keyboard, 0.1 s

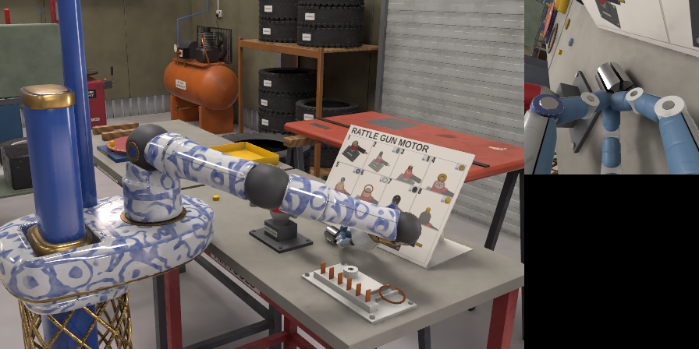R 217 593 1389, -39 40 83, 18 92 -36, 0, tips 0 -10 142, 6 3 141, -7 4 141. Base. Camera 637, 0 30 95, 100 0 0

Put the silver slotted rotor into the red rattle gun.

> d1 f5 z5 thumb 0 -12 7 index 15 9 10 middle -16 9 10
